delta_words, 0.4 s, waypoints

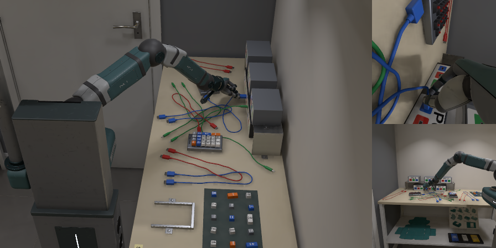R 237 1146 1746, 78 62 -1, 3 -2 100, 0, tips 18 38 124, 17 56 126, 6 44 67. Base. Camera 1184, 0 60 80, 100 0 0

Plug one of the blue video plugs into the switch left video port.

R right 1 away 1 tipaway 1 open 18t497485500i497516499m500498505 B500500498
